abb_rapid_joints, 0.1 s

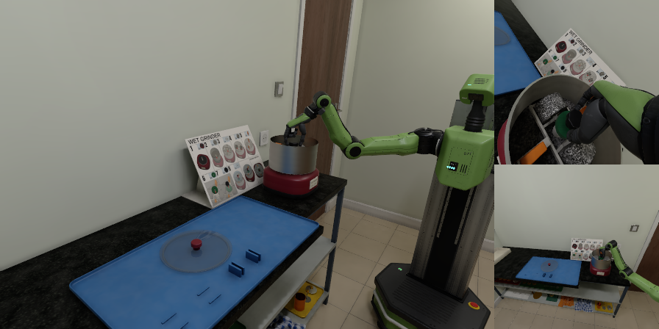R joints 75 40 69 -111 16, 569 -542 227, 0 0 -100, 63 -78 0, 27, tips 13 18 125, 17 76 125, 6 44 70, -10 41 62. Torso joints 519. Base. Camera 1605 287 569, -64 -70 -33, -75 67 3
MoveAbsJ [75.1,39.6,68.8,-111.2,15.5], vmax, fine, tool0;
g_MoveTo 26.6;
Set_thumb [13.0,18.5,124.5];
Set_index [17.0,75.8,125.4];
Set_middle [6.4,44.4,70.1];
Set_ring [-10.0,41.3,61.7];
Set_torso [518.5];
Set_base [0.0,0.0,0.0];

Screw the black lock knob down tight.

MoveAbsJ [75.1,39.7,68.8,-111.3,15.5], vmax, fine, tool0;
g_MoveTo 17.1;
Set_thumb [-6.0,26.5,124.5];
Set_index [35.0,67.8,125.4];
Set_middle [6.4,44.4,69.3];
Set_ring [-10.0,41.3,61.8];
